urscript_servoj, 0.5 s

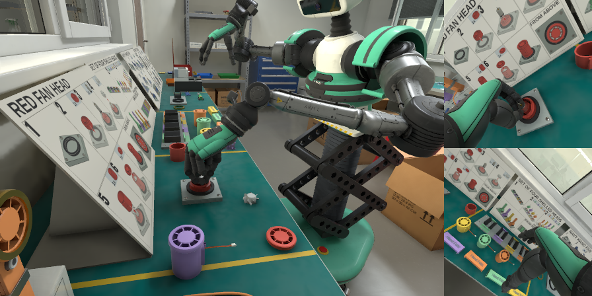R joints 101 56 -53 127 -108 103 -119, 479 -169 257, 0 0 -100, 100 0 0, 96, tips 15 -12 123, 21 106 124, 4 106 125, -13 107 122, -28 104 102. L joints 69 55 -51 94 51 -63 33, 654 282 43, 5 -2 -100, -100 3 -5, 2, tips 13 -38 123, 20 -61 127, 5 -47 121, -10 -43 56, -22 -42 51. Torso joints 135. Camera 772 768 340, -30 -87 -40, -95 31 3
servoj([1.7560, 0.9806, -0.9185, 2.2089, -1.8812, 1.8000, -2.0803]) # right
rq_move(0) # right
set_thumb([0.015, -0.012, 0.123]) # right
set_index([0.021, 0.106, 0.124]) # right
set_middle([0.004, 0.106, 0.125]) # right
set_ring([-0.013, 0.107, 0.122]) # right
set_little([-0.028, 0.104, 0.102]) # right
servoj([1.2103, 0.9621, -0.8957, 1.6462, 0.8879, -1.1057, 0.5756]) # left
rq_move(251) # left
set_thumb([0.013, -0.038, 0.123]) # left
set_index([0.020, -0.061, 0.127]) # left
set_middle([0.005, -0.047, 0.121]) # left
set_ring([-0.010, -0.043, 0.056]) # left
set_little([-0.022, -0.042, 0.051]) # left
set_torso([0.135])

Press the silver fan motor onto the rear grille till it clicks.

servoj([1.7591, 0.9820, -0.9152, 2.2094, -1.8777, 1.8020, -2.0810]) # right
servoj([1.2220, 0.9583, -0.8930, 1.6520, 0.8993, -1.1323, 0.5711]) # left
rq_move(255) # left
set_thumb([0.018, -0.061, 0.113]) # left
set_index([0.021, -0.040, 0.119]) # left
set_middle([0.005, -0.042, 0.118]) # left
set_ring([-0.010, -0.044, 0.056]) # left
set_little([-0.021, -0.042, 0.051]) # left
